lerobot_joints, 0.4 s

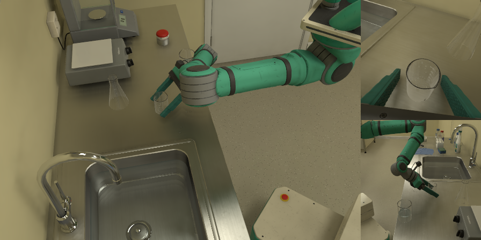R joints -60 98 115 127 -43 -99 -133, 586 231 939, 38 66 -64, 87 -50 0, 90. Camera -90 969 1966, 41 -53 -75, -82 -57 -4
{"j1.pos": -59.5, "j2.pos": 98.0, "j3.pos": 115.3, "j4.pos": 126.7, "j5.pos": -43.0, "j6.pos": -98.6, "j7.pos": -133.4, "grip.pos": 71}

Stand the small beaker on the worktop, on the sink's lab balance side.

{"j1.pos": -59.3, "j2.pos": 98.4, "j3.pos": 113.9, "j4.pos": 128.3, "j5.pos": -44.4, "j6.pos": -100.4, "j7.pos": -133.9, "grip.pos": 71}
